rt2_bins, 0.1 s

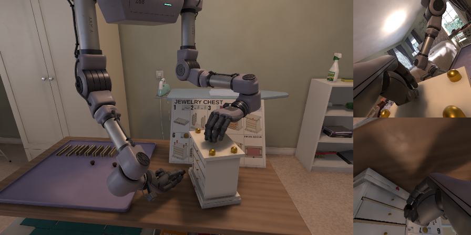R 282 -86 892, 17 98 10, -34 16 -93, 10, tips 16 32 124, 22 59 125, 5 56 125, -12 42 56, -28 39 51. L 347 1 1029, -3 -58 -81, 5 81 -58, 0, tips 16 -40 123, 21 -56 125, 5 -56 125, -12 -56 122, -30 -58 110. Base. Camera 716 -491 1329, -69 63 -35, 68 73 -2

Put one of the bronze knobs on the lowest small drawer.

0 129 128 126 129 140 119 255 128 128 128 128 128 128 128 128 128 128 128 128 128 128 128 128 128 128 128 128 128 162 128 128 128 128 128 128 128 128 128 128 128 128 128 128 128 128 128 128
